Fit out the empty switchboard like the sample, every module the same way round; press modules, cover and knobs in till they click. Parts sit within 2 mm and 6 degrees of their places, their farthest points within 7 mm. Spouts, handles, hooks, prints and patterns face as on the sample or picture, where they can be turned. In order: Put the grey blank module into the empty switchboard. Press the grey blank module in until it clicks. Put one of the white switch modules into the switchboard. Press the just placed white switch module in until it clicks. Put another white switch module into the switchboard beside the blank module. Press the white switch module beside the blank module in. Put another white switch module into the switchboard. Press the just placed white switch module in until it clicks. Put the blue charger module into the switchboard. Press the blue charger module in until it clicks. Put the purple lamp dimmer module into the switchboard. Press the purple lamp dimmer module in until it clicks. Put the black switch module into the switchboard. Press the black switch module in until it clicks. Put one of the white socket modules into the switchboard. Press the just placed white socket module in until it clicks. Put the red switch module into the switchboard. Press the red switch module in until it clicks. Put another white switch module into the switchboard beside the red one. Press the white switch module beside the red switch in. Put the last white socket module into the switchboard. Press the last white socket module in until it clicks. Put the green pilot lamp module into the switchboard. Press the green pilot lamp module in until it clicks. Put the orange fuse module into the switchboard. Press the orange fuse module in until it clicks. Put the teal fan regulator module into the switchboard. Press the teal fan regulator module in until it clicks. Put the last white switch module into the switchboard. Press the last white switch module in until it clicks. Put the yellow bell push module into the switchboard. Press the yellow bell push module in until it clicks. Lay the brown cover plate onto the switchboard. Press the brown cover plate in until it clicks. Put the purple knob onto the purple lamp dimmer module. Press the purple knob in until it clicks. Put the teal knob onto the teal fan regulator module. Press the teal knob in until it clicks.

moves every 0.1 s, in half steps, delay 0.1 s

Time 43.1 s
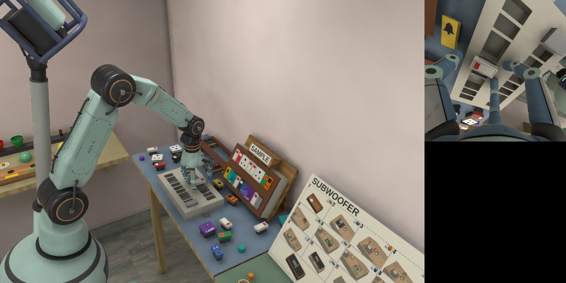C531 R477723541500600498413499451060t500433646i521511649m480510649e426604498

Rt500503500
hold
Rt500501500
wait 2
R499480498500516500500
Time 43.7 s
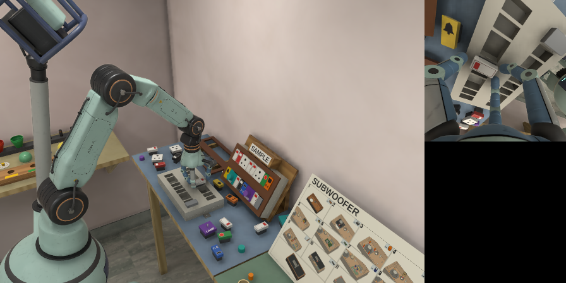C531 R477723541500600498413499451049t500438646i515509647m484509647e426604498

R500462500502536499500
R509464501502566499500
R521478504500594500500
R530494505500608500500
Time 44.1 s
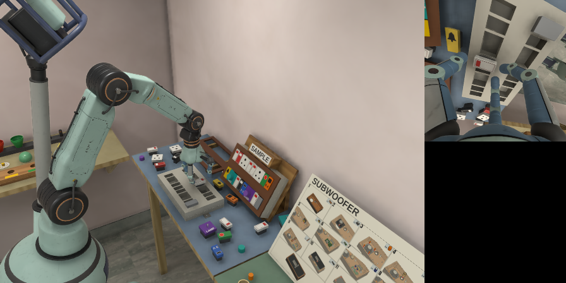C531 R477717541500600499403500477049t500438646i515509647m484509647e424602496

R530504505500606500500
R520512503500584500500
R510518503500558500500
R504528500499532498500
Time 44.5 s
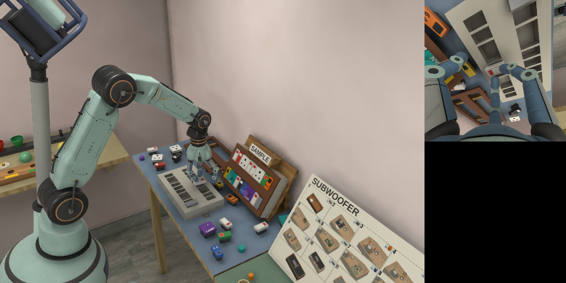C531 R483718542500600499412500547049t500438646i515509647m484509647e427605498

R502536499
R500536500
R497540499i505503503m499502501
R499540496i509507506m497504504
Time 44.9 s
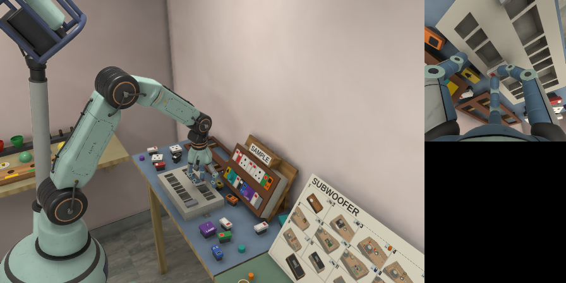C531 R484721542501600500420500560043t500438646i511506643m487507644e429606499

R498532494i511509507m497505505
R498508494i513510507m498505505
R496486495i516511507
R494486496498498501500i520512507m496505505
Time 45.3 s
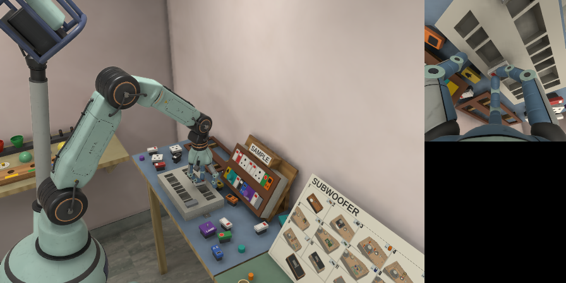C531 R484721542501600500420500560043t500438646i510507644m488507645e429606499

R496492500i501498501m498499500
Ri492493498
Ri490493497
Ri496497498
